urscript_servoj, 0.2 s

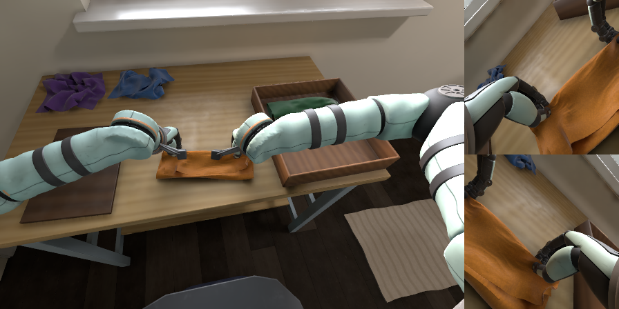R joints 83 54 -82 121 68 -92 130, 498 -104 15, -6 9 -99, 99 -12 -7, 1, tips 14 35 101, 17 48 104, 3 49 103. L joints 67 43 -59 110 66 -90 92, 527 55 15, -9 -7 -99, -97 23 7, 0, tips 14 -37 101, 17 -48 104, 4 -48 103. Torso joints 154. Base. Camera 200 -16 491, 53 -14 -84, -18 -98 5
servoj([1.4460, 0.9492, -1.4275, 2.1059, 1.1922, -1.6137, 2.2640]) # right
rq_move(253) # right
set_thumb([0.014, 0.035, 0.101]) # right
set_index([0.017, 0.048, 0.104]) # right
set_middle([0.003, 0.049, 0.103]) # right
servoj([1.1719, 0.7549, -1.0270, 1.9197, 1.1522, -1.5787, 1.6087]) # left
rq_move(255) # left
set_thumb([0.014, -0.037, 0.101]) # left
set_index([0.017, -0.048, 0.104]) # left
set_middle([0.004, -0.048, 0.103]) # left
set_torso([0.154])
set_base([0.000, 0.000, 0.0000])

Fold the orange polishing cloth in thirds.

servoj([1.4589, 0.9561, -1.4213, 2.1176, 1.2144, -1.6252, 2.2682]) # right
rq_move(254) # right
set_thumb([0.014, 0.038, 0.101]) # right
set_index([0.017, 0.045, 0.103]) # right
set_middle([0.003, 0.048, 0.103]) # right
servoj([1.1832, 0.7588, -1.0221, 1.9305, 1.1717, -1.5956, 1.6190]) # left
set_thumb([0.014, -0.039, 0.100]) # left
set_index([0.017, -0.044, 0.103]) # left
set_middle([0.004, -0.047, 0.103]) # left
set_base([0.000, 0.000, 0.0003])
